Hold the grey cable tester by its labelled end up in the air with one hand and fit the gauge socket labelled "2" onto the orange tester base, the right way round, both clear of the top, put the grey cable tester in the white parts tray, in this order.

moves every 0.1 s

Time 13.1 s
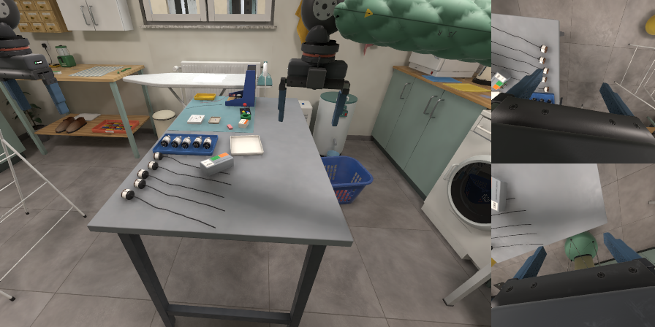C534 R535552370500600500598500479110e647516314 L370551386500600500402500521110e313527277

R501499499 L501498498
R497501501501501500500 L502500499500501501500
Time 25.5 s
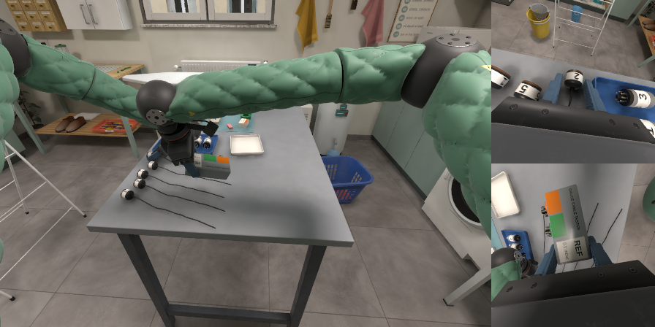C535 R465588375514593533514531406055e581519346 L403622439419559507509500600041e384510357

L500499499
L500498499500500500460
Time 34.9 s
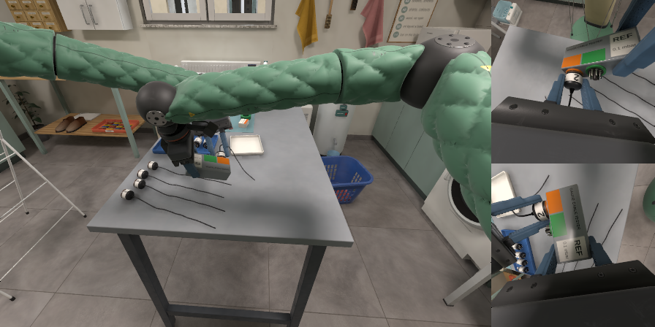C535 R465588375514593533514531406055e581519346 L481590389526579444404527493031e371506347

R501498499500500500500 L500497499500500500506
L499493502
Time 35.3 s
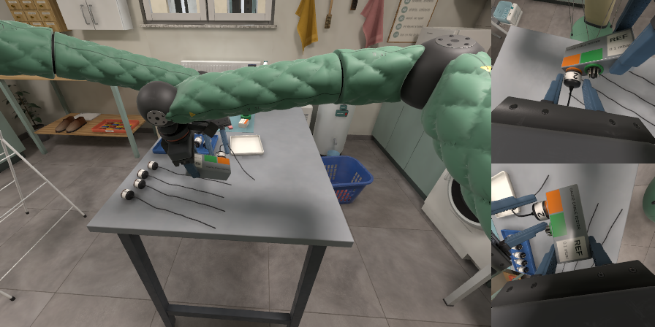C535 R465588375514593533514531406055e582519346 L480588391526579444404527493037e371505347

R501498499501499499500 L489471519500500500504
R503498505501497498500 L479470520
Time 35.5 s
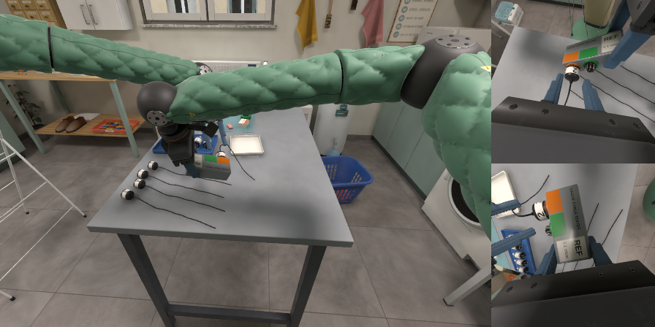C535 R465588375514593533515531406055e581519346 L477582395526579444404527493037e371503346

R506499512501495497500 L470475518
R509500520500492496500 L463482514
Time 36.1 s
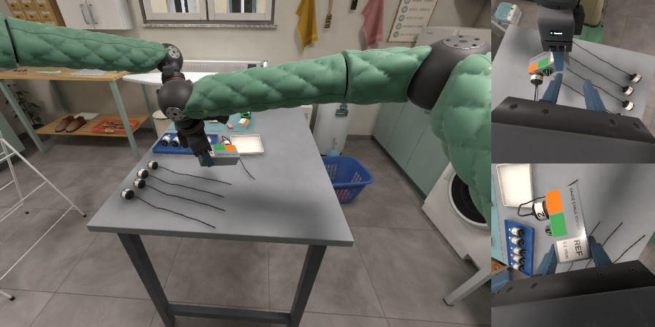C535 R472590392515591538540529413055e586520345 L452572404526578444404527493041e359505337

R518502536501484493500 L458490508e489508495
R516502536502485493500 L466492506e493508498
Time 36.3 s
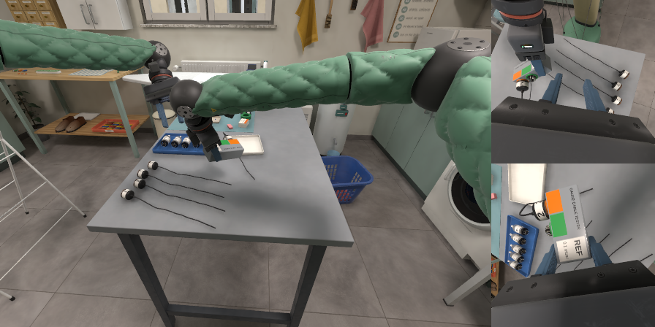C535 R475591400515590540552527419055e588520345 L442570406526578444404527493041e355507334

R516502536502484494500 L475494504e497506500
R517502536501484493500 L486496502
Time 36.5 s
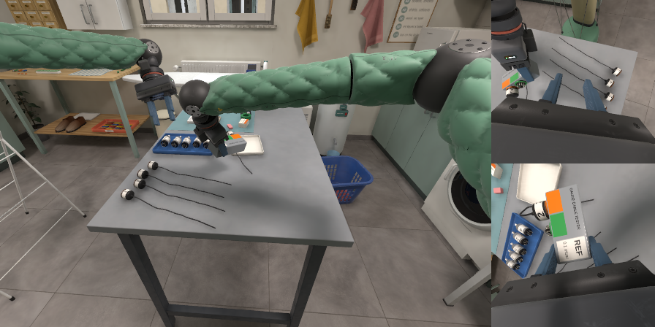C535 R478592407515590542560525424055e590521345 L437569407526578444404527493041e353508333

R517501535501485493500 L497497499
R516501535502485494500
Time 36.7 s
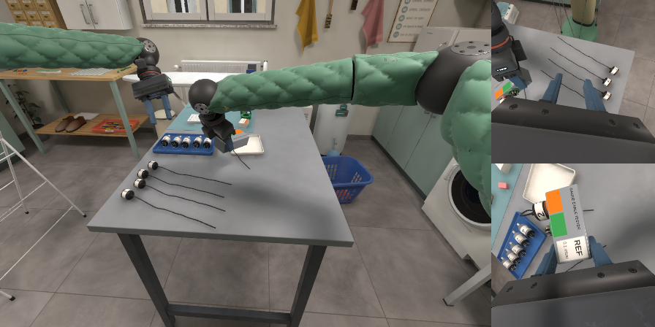C535 R482593417514589544572521434055e591522345 L435569408526578444404527493041e352507332

R516502536502484494500
R515502536501484493500
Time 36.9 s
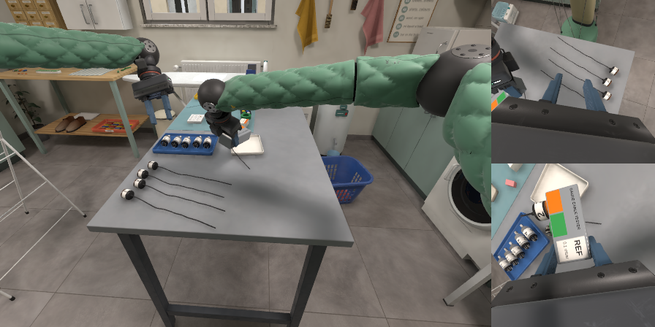C535 R486594425512588547581518444055e592523345 L435569408526578444404527493041e352507332

R515502535501484493500
R515502536502484493500
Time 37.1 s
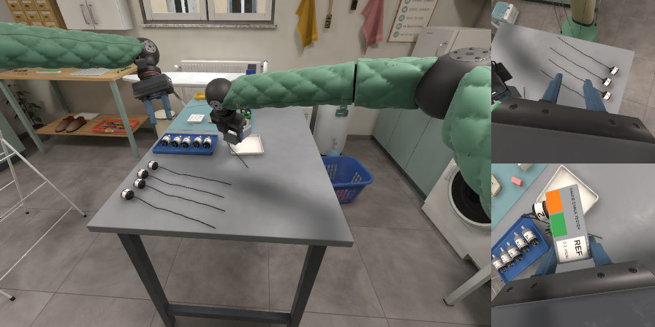C535 R489595433511587548588514455055e592524345 L435569408526578444404527493041e352507332

R515502534502485494500
R515502535501484494500
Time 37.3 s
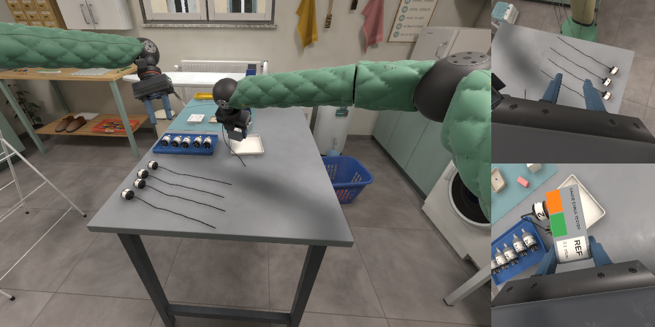C535 R492596441509586550594510466055e592526345 L435569408526578444404527493041e352507332

R515504535501484494500
R514513533502485494500
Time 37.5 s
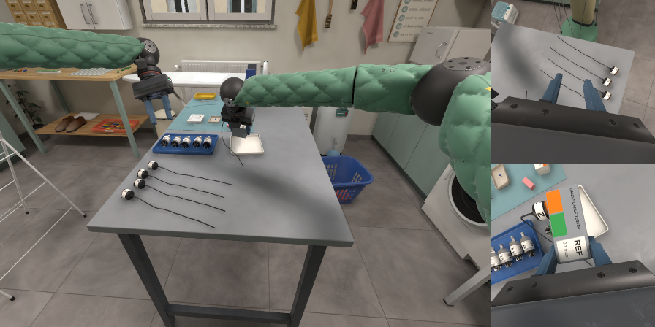C535 R495597450507586551597505478055e592528346 L435569408526578444404527493041e352507332

R513523529502487495500
R508527517501492497500
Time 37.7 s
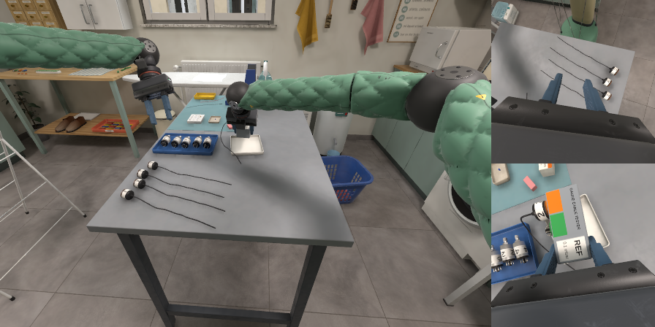C535 R498603456505585552599501488055e592532347 L435569408526578444404527493041e352507332

R503527506501496498500
R500519500
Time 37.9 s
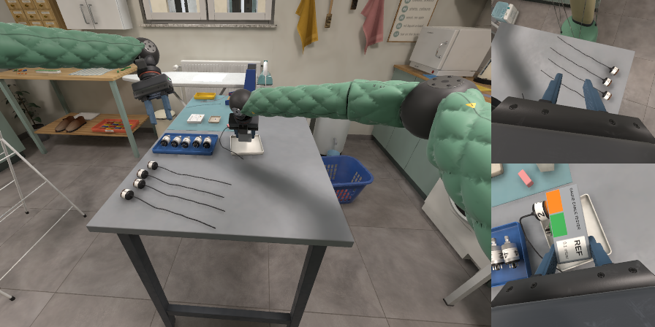C535 R499610458505585553600499491055e591536347 L435569408526578444404527493041e352507332

R500510498
R501504498
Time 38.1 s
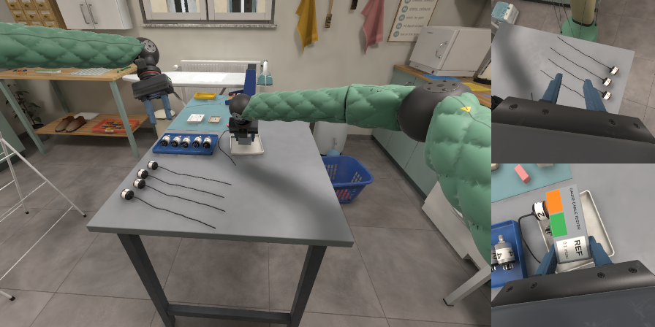C535 R499612458505585553600499492055e591537348 L435569407526578444404527493041e352507332

R501500498
hold
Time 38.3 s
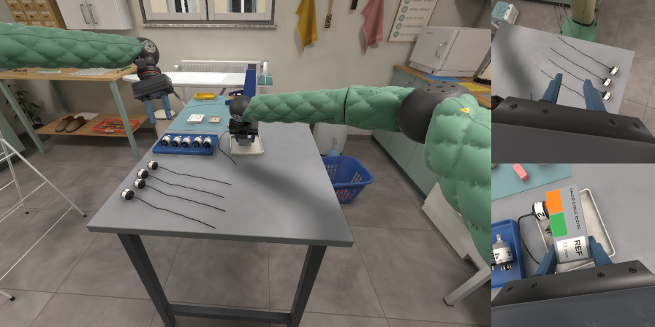C535 R499613458505585553600499492055e591538348 L435569408526578444404527493041e352507332

hold
R500497499501500501500
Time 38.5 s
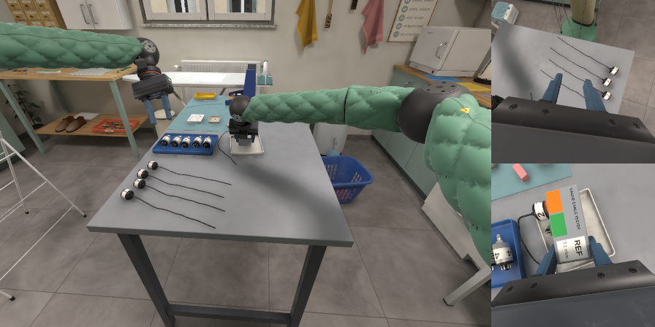C535 R499613458505585553600499492055e591538348 L435569408526578444404527493041e352507332

hold
R501500498
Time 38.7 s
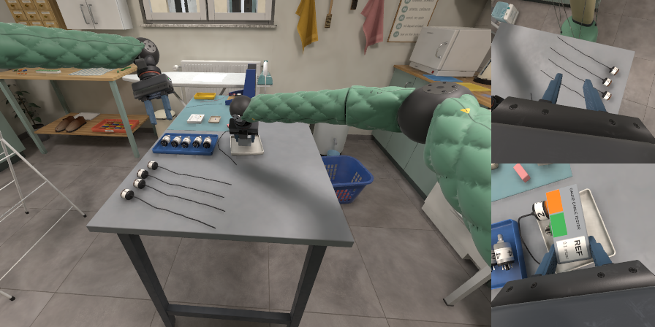C535 R499613458504585553600500492055e591538348 L435569408526578444404527493041e352507332

R501504498
R501507498
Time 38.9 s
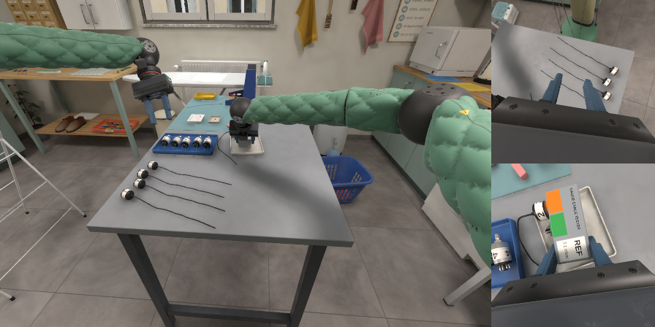C535 R499614458504585553600500492055e591539348 L435569408526578444404527493041e352507332

R500507498501501500500
R500507498
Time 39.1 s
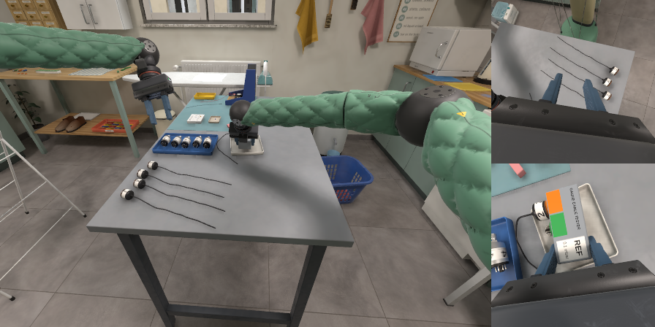C535 R499617458505584553600500491055e591540348 L435569408526578444404527493041e352507332

R500506498
R501505498
